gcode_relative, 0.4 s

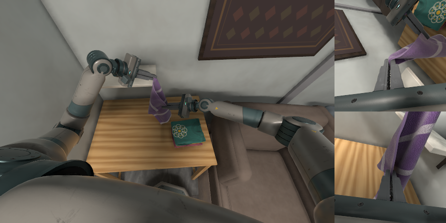R 588 155 248, 10 89 -44, 97 1 23, 3. L 612 214 441, 60 -52 -61, -54 29 -79, 4. Base. Head 14 54. Camera 127 19 869, 56 14 -81, 25 -97 0

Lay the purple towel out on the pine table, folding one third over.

T1 G91 G1 X20.7 Y-26.7 Z20.1 A-6.6 B-2.8 C-2.0 S0.0
T2 G91 G1 X-0.3 Y4.5 Z2.8 A0.0 B0.1 C6.7 S5.5
